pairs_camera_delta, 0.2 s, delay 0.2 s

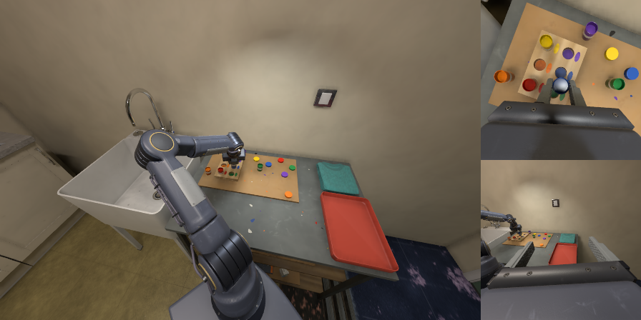R 463 286 105, 1 -60 80, 100 -3 -4, 110. L -36 10 881, -4 37 93, 100 -5 6, 31. Base. Head 56 43. Camera 1507, 0 -73 -68

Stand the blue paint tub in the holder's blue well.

R: position x=+0 y=-1 z=+1 | L: position x=-3 y=-4 z=+36 grip=-4 | base forward=+0 left=+0 turn_left=+0.0
